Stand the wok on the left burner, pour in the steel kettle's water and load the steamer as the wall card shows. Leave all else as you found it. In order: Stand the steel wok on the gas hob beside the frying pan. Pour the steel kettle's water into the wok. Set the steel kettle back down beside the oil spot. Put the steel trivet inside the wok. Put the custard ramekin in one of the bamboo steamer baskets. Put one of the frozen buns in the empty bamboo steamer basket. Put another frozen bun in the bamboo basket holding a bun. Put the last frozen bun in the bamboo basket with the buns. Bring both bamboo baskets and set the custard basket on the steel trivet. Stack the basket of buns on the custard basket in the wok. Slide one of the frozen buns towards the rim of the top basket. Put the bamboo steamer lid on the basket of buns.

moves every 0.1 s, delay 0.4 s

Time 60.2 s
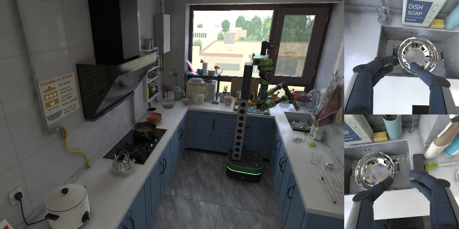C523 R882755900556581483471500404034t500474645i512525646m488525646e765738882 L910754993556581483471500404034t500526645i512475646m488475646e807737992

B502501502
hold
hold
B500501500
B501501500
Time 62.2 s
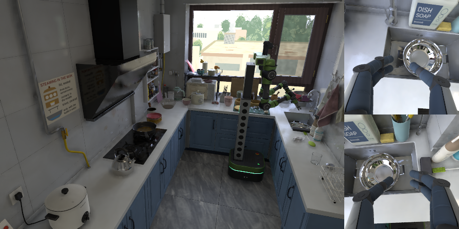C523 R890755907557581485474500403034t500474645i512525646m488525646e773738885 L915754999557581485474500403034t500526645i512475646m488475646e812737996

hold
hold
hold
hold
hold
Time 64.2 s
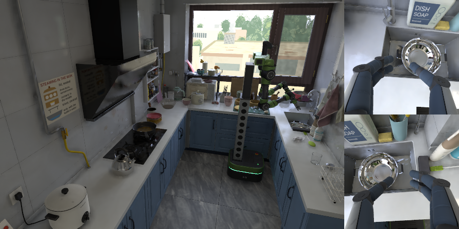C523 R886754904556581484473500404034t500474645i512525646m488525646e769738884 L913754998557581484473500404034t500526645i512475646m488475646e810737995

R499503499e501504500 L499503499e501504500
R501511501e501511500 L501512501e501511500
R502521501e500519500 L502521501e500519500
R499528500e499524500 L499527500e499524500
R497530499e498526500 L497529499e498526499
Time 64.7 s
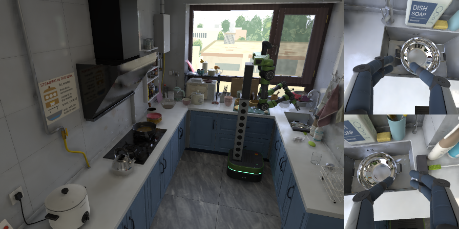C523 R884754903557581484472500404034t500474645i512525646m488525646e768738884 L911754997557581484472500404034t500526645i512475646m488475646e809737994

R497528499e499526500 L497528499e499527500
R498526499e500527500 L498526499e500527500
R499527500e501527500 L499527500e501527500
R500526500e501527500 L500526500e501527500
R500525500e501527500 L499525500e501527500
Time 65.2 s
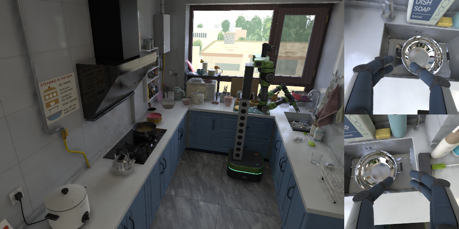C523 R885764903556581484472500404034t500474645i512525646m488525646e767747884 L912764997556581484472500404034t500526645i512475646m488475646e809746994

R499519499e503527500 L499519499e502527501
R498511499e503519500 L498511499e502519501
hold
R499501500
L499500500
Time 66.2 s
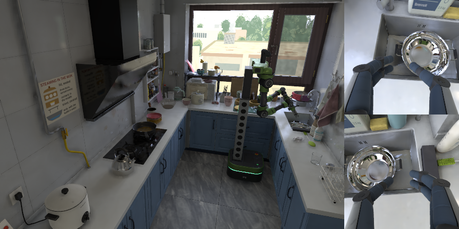C523 R885777903556581484472500404034t500474645i512525646m488525646e768761884 L912777997557581484472500404034t500526645i512475646m488475646e809760994

R498515499e500516500 L499515499e500516500
R498521500e501523500 L499521500e501522500
R499519500e501521500 L499519500e501521500
R499512500e501514500 L499512500e501514500
hold
hold
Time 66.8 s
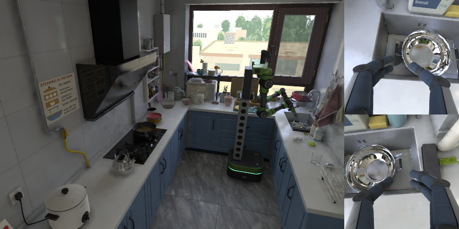C523 R885782903556581484472500404034t500474645i512525646m488525646e768765884 L912782997556581484472500404034t500526645i512475646m488475646e809764994

hold
R504508499 L503508500
R509518498 L510518501
R517532497 L519531502
R524542496500500501500 L525542503500500501500
R528551495 L530550503
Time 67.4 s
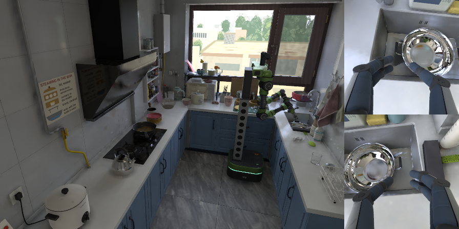C523 R885785903556581484472500404034t500474645i512525646m488525646e768768884 L912785997557581484472500404034t500526645i512475646m488475646e809767994

R531554495 L532554504
R530554495 L532554504
R528550495501500500500 L529551504
R522542495 L523541503501500500500
R516531496 L517530502
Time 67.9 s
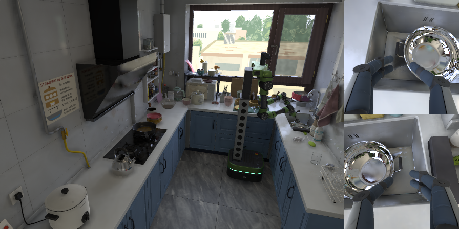C523 R894800902555582484472500404034t500474645i512525646m488525646e774768884 L922800998556581483472500404034t500526645i512475646m488475646e816766996

R509518498 L510517501
hold
hold
hold
hold
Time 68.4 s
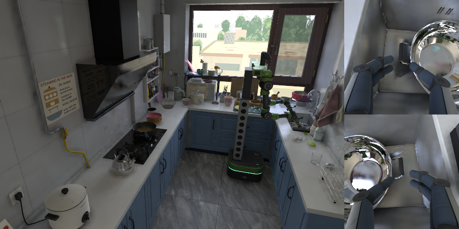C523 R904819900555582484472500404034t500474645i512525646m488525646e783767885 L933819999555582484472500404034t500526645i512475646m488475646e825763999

R503506498 L502506499
R507514498 L507514498
R512523497 L511522496500499501500
R516527497500499500500 L515527495
R517529496 L515529495
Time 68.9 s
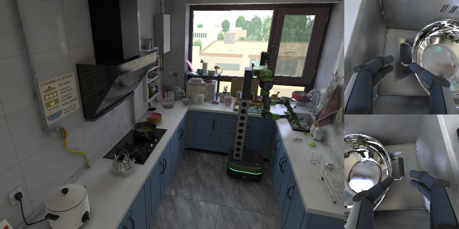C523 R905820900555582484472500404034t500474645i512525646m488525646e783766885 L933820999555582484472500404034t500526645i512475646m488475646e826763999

R517528495 L516528495
R515526495 L515526495
R515523496 L514523495
R513520496499500500500 L512520495
R511517497 L511516496
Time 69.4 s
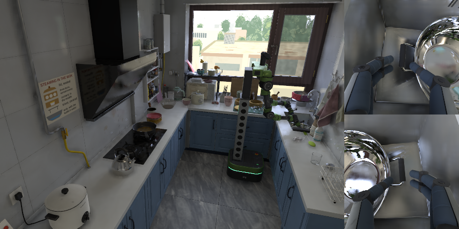C523 R911830899555582485473500404034t500474645i512525646m488525646e792764885 L939830998555582484473500404034t500526645i512475646m488475646e834759999

R506511497 L507510497
hold
Rt500497501
R500502500t500496501 Lt500502501
Lt500503501
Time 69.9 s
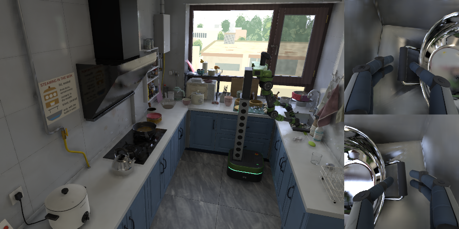C523 R917839897555582484473499404032t500476645i512525646m488525646e801761885 L945840996555582485473500404033t500525645i512475646m488475646e845753999

Rt500495501
Rt500495502 Lt500504501
Rt500495502
Rt500495502 Lt500505501
Rt500495501 L498501498
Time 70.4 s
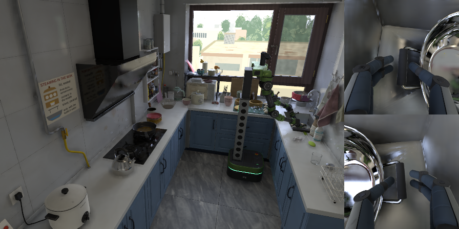C523 R918840897556582484473500404032t500476645i512525646m488525646e802761885 L945840996555582484473500404032t500524645i512475646m488475646e846752999

Rt500495501 Lt500506501
Rt500495501
Rt500495501
Rt500498501i500499500m500499500 Lt500503501i500501500m500501500
Rt500504500i500496500m500496500 Lt500497501i500504500m500504500
Rt500505500
Rt500506500i500496501m500496501 Lt500496500i500504500m500504500
Rt500505500i500496500m500496500 Lt500495500i500504500m500504500
R499499500500500500500t500505500i500495500m500495500 Lt500495500i500504500m500504500
Rt500505500i500495500m500495500 Lt500496500i500504500m500504500
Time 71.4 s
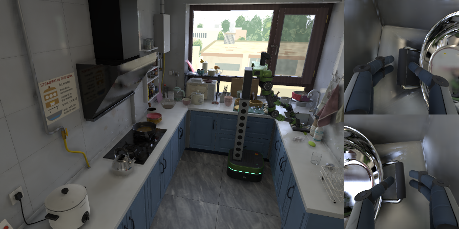C523 R917840897555582484473500404027t500478646i512522646m488522646e802761885 L945840996555582484473499404027t500521645i512478646m488478646e846752999

Rt500505500i500495500m500495500 Lt500495500i500504500m500504500
Rt500505500i500495500m500495500 Lt500496500i500504500m500504500
Rt500505500i500495500m500495500 Lt500496500i500504500m500504500
Rt500505500i500495500m500495500 Lt500495500i500504500m500504500
Rt500501500i500498500m500495500 Li500504500m500504500
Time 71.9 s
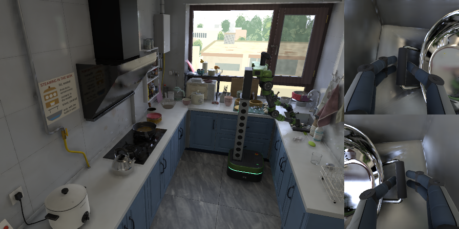C523 R917841897555582484473500404013t500486646i512516647m488516647e802761885 L945841996555582485473500404014t500515645i512483646m488483646e846753999

Ri500500499m500495500 Lt500500501i500499500m500504500
Rm500495500 Lt500501500m500504500
Rt500503499i500497499m500499499 Lm500504501
Rt500512495i500490497m500493497 Lm500504500
Rt500516492i500486495m500491495 Lm500505500
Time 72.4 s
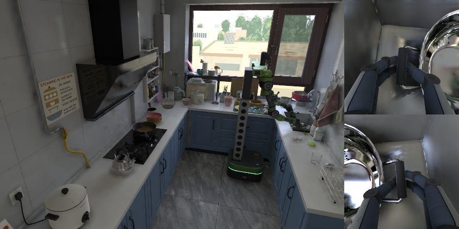C523 R917841897555582484473500404004t500489646i512513647m488509647e802761885 L945841996555582485473500404005t500510646i512486647m488489646e846753999

Lt500490496i500507498m500506497
Rt500514493i500487494m500493496 Lt500479489i500516494m500513493
Rm500492497 Lt500477488i500517493m500513492
R498497499t500513494m500492497 Lt500482490m500509495
R498492499t500515492i500488495m500490495 L499490501t500484491i500515493m500510495
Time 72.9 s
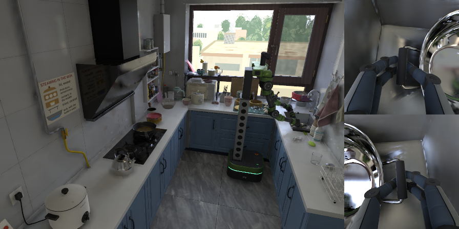C523 R918841897555582484473499404000t500496643i512507645m488503644e802761885 L945841996555582485473500404003t500511646i512485646m488495646e846753999

R498484499t500518489i500486493m500487493 L499484501t500482488i500512494m500513493
R498475499t500520487i500484492m500485492 L499475500t500479486i500514493m500515492
R499467499t500522485i500482490m500483490 L499467500t500478485i500515492m500516491
R499458499t500522485 L499456500
R499448499t500522486m500483490 L499447500t500478486i500515492m500517491
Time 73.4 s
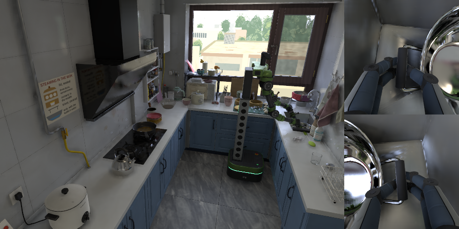C523 R917840897555582484473499404000t500497643i512505645m488502644e801761885 L945840996554582485473500404000t500503642i512494644m488499643e845754999

R499440499i500483490 L499439501t500479486
R498436499 L499435501
R498435498 L498434501t500479486i500515492
R497434498 L498433500
R493435495 L493434497i500515492
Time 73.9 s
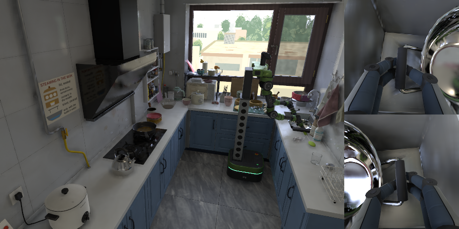C523 R918823897555582484473500404000t500499642i512503644m488501643e796763885 L945823996555582485473500404000t500500641i512495643m488500643e838758999

R487437491t500522485 L487436493
R477443485 L478441487
R467449478 L469448480
R458459473 L460458475
R453468469 L453467471
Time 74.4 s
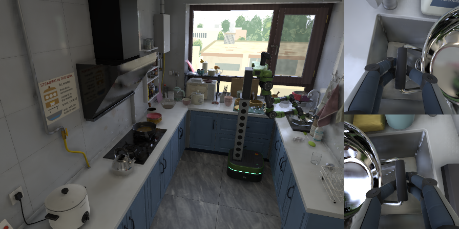C523 R916797897555582484473499404000t500499641i512503644m488501643e795763885 L944798995555582485473500404000t500500641i512495643m488500643e834759999

R449475467 L450474469
R448478466 L448477468
R447480466 L448479468
R447480465500501500500 L448479468
R448481466 L449480468
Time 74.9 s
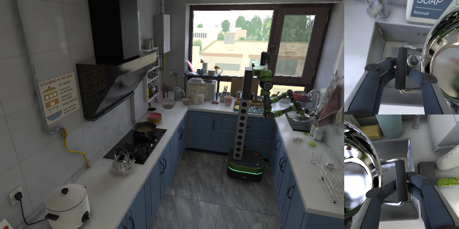C523 R900781887555582484473500404000t500499641i512503644m488501643e784766882 L928782985555582485473500404000t500500641i512496643m488500643e822764995

R449481467 L450480469
R456484471 L456483473
R464486477 L465486479499501500500
R477490485 L477490487
R487494492 L488494494
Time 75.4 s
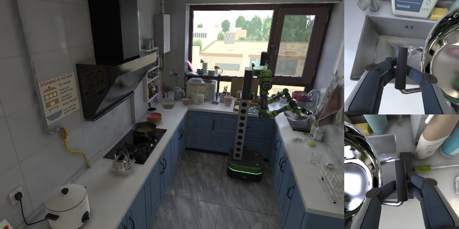C523 R879774874555582484472500404000t500499641i512503644m488501643e769768883 L908774972555582485473500404000t500500641i512496643m488500643e805768990

hold
hold
hold
hold
L498496501
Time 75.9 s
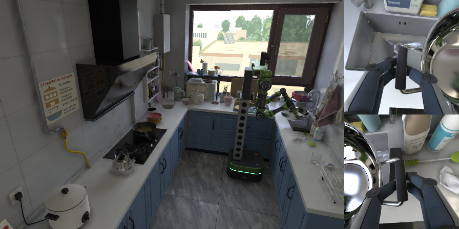C523 R870771868555582484472500404000t500499641i512503644m488501643e763768884 L898771966555582484472500404000t500500641i512496643m488500643e798768989

R498493500e502495499 L499492501e502495500
R499486500e502488499 L499485501e502488500
R499477500e502480499 L499477502e502480500
R499470500e504475499 L499470502e503475500
R498465499e505473498 L499465502e505473500
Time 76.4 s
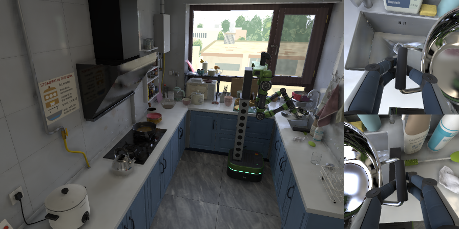C523 R870771868555582484472500404000t500499641i512503644m488501643e763768884 L898771966555582484472500404000t500500641i512496643m488500643e798768989

R498466499e504473499 L499466501e504473500
R498469499e503473499 L499468501e503473500
R499472499e502473499 L499470501e502473500
R499472500e502473499 L499471501e501473500
R499471500e502473499 L499470501e502473500
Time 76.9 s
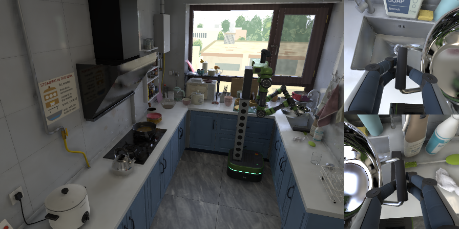C523 R870759868555582484472500404000t500499641i512503644m488501643e764758884 L898760966555582484472500404000t500500641i512496643m488500643e799758990

R499470500e502473499 L499470502e502473500
R499471499e502473499 L499471502e501473500
R499472499e501473500 L499471502e501473500
R498474499e500473500 L499473501e500473500
R498478500e498473501 L499477501e498473500
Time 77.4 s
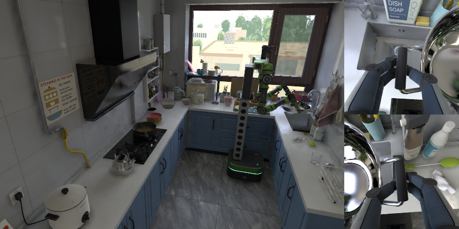C523 R870748868555582484472499404000t500499641i512503644m488501643e764747884 L898748966555582484472500404000t500500641i512496643m488500643e799747990

R498485500e498481501 L498485501m500516491e498481500
hold
hold
hold
hold
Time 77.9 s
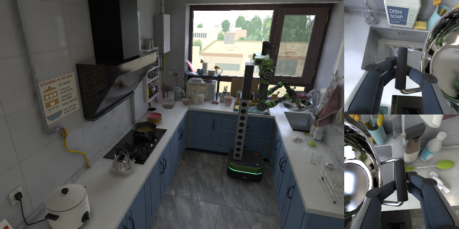C523 R870739868555582484472499404000t500499641i512503644m488501643e763736884 L898739966555582484472500404000t500500641i512496643m488500643e798736989

B498496495
B492486482
B483474466
B475464451
B469456440
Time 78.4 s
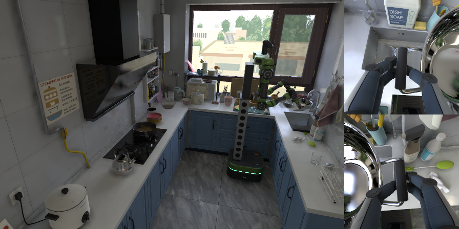C523 R869739867554582483472499404000t500499641i512503644m488501643e763736884 L898739965554582484472499404000t500500641i512496643m488500643e798736989

B465451433
L497496501 B464450432
B466452434
R502498504 B469458441
B475466451
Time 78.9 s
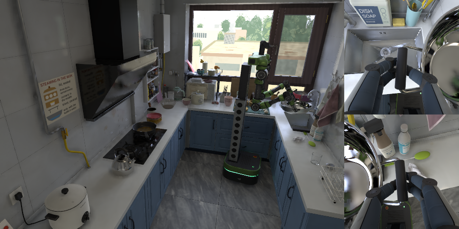C523 R834739833551582474454500411000t500499641i512503644m488501643e732736871 L881739925551582474455500411000t500500641i512496643m488500643e786736967

B483476466
B492487482
B499494491
B503489485
B506478470
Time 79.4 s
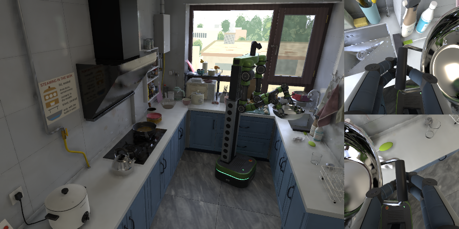C523 R789739806545582464438500422000t500499641i512503644m488501643e699736862 L853738887545582465438500422000t500500641i512496643m488500643e771736947

B508465454
B510456442
B510449433
B510445428
B510445428
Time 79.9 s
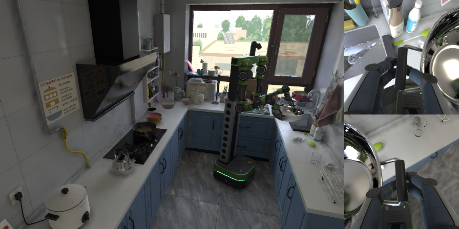C523 R778738795540582460431498428000t500499641i512503644m488501643e689736856 L849739869540582460431499428000t500500641i512496643m488500643e769736934

B510448431
B509454437
B508461446
B507470458
B505480473
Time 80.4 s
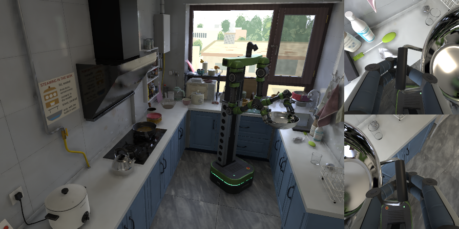C523 R726739757530582451415500448000t500499641i512503644m488501643e659736842 L814738810530582452415500448000t500500641i512496643m488500643e756736896

B503491488
B504496491
B510493481
B518485465
B525478452
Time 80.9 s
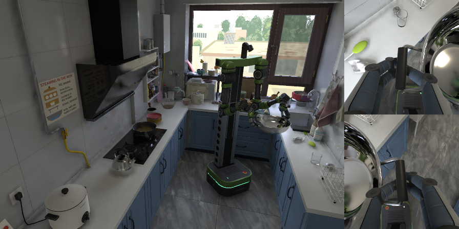C523 R697739744523582448408500460000t500499641i512503644m488501643e643736837 L791738785523582448409500460000t500500641i512496643m488500643e746736878

B530472441
B534467433
B536465428
B537465426
B535466427
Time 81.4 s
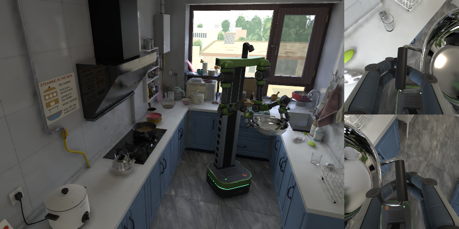C523 R677738732515582445404499473000t500499641i512503644m488501643e634736831 L775738760515582445404499473000t500500641i512496643m488500643e742736857

B533468431
B530472439
B525477449
B519482461
B513489475
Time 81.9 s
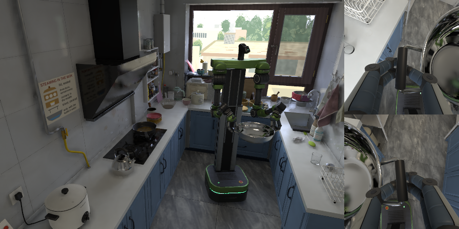C523 R627739715500582443400500500000t500499641i512503644m488501643e613736823 L730739716500582443400500499000t500500641i512496643m488500643e724736819

B506496489
B505499491
B512498481
B523496466
B532494452
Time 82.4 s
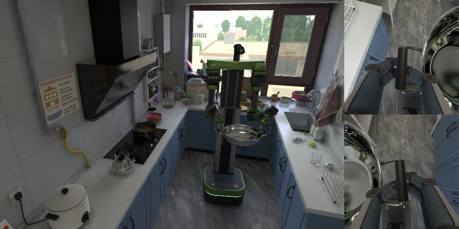C523 R602739712493582443401500512000t500499641i512503644m488501643e602736821 L704738700494582444401500512000t500500641i512496643m488500643e712736803

B539491441
B544489433
B547489428
B548489425
B547489426
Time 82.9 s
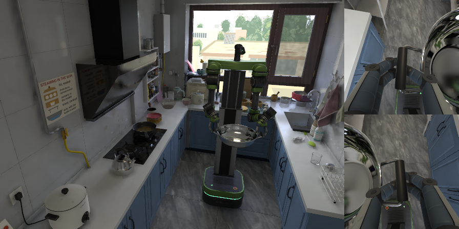C523 R584738710485582445403499526000t500500641i512503644m488501643e597736816 L683738684485582445403499525000t500500641i512496643m488500643e703736784

B544490430
B540491437
B534492447
B527494459
B518497472
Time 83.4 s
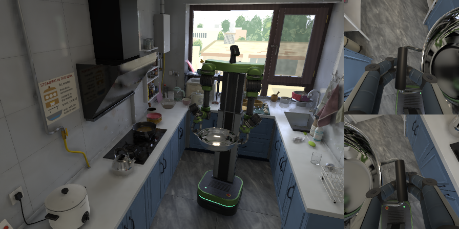C523 R543739711471582451414499551000t500500641i512503644m488501643e585736810 L631739659471582451414500550000t500500641i512496643m488500643e679736751

B508499487
B504501492
B510503484
B520505469
B529507456
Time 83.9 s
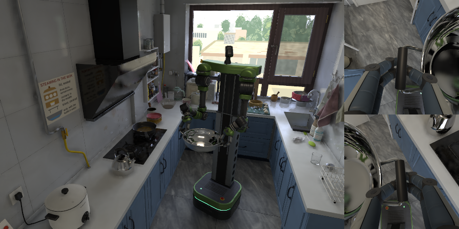C523 R522739715465582455421500562000t500500641i512503644m488501643e578736809 L602739652465582455421500562000t500500641i512496643m488500643e663736737

B536508444
Li500515492 B542509435
B546510429
B548510426
B548510425
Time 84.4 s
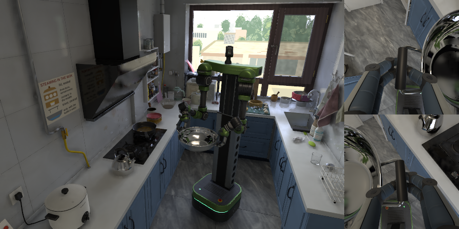C523 R510738720459582460430499571000t500500641i512503644m488501643e576736804 L582738647459582460430500571000t500500641i512496643m488500643e651736723

B545509428
B542509434
B537508442
B530507452
B522505465
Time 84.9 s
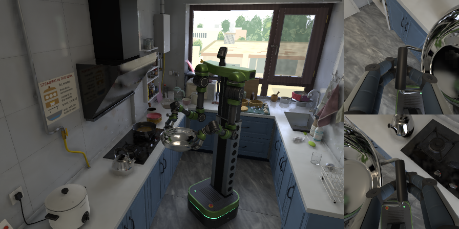C523 R483739733450582473452499588000t500500641i512503644m488501643e569736797 L532739643450582473451500587000t500500641i512496643m488500643e620736698

B513503479
B505502490
B505502490
B512504479
B522505464
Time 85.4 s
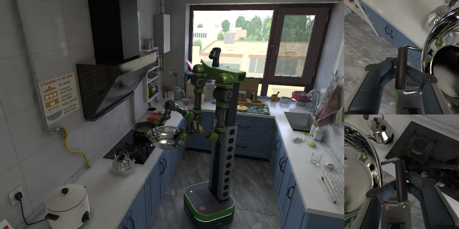C523 R468739744446582481466500594000t500500641i512503644m488501643e565736794 L503739648447582481466500594000t500500641i512496643m488500643e599736688

Rt500521486 B530507452
B536508441
B541510433
B544510427
B545510425
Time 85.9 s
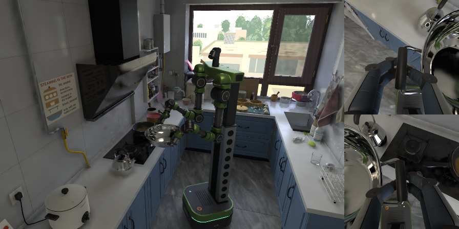C523 R464738753444582486476499597000t500500641i512503644m488501643e562736793 L489738654444582486475500597000t500500641i512496643m488500643e586736684

B544509425
B543509428
B540508433
B535508442
B528507452
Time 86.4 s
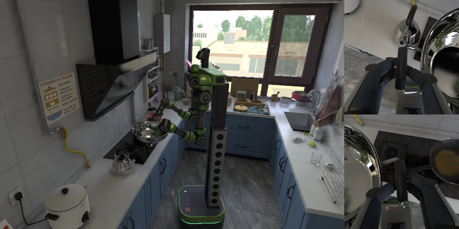C523 R447739778443582502502499600000t500500641i512503644m488501643e555736790 L445739675443582501502500600000t500500641i512496643m488500643e548736679

B521505464
B513503478
hold
hold
hold
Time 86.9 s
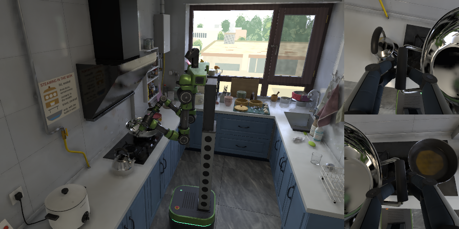C523 R440739800445582513522499597000t500500641i512503644m488501643e549736789 L418739700445582513522500598000t500500641i512496643m488500643e520736682

hold
hold
hold
hold
hold
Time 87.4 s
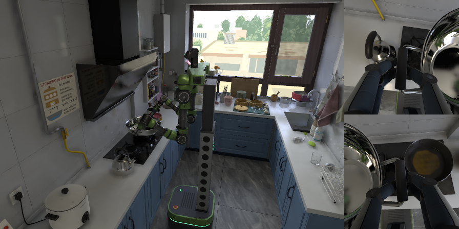C523 R442738801444582514524500597000t500500641i512503644m488501643e548736789 L418738701444582513523500597000t500500641i512496643m488500643e519736683

hold
R502497500 L501498499
R497501500500501500500 L493501499500501500500
R490505500500502500500 L483505500500502500500
R481511499500503500500 L469511501500504500500
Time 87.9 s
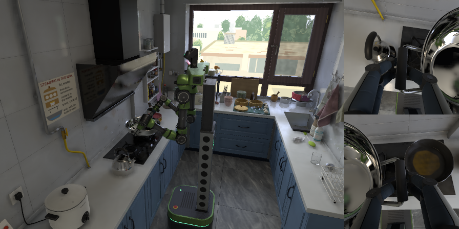C523 R441739801445582514524499597000t500500641i512503644m488501643e548736789 L417739701445582513523500597000t500500641i512496643m488500643e518736683

R474515499500504500500 L458515503500505500500
R470518498500505501500 L449518503500506501500
R468520498500506501500 L447517503500506501500
R468519497500506501500 L446518503500506501500
R468519497499506501500 L446518504500506500500
